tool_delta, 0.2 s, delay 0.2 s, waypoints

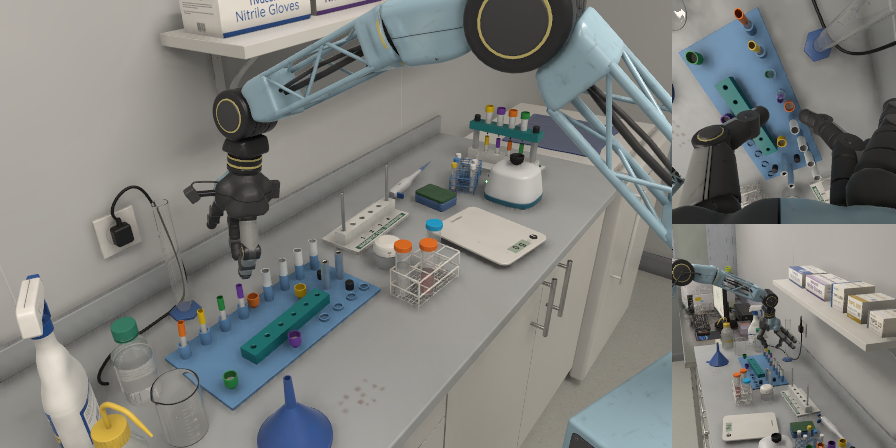R -208 553 861, -16 99 -6, -38 -1 93, 40, tips 0 -33 176, 30 124 157, 0 31 178, -30 125 157. Base. Camera 1592, -3 50 87, 100 5 0

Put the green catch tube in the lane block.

R550473519500501507501t500499500i500500500m500500500r500501500 B501500501
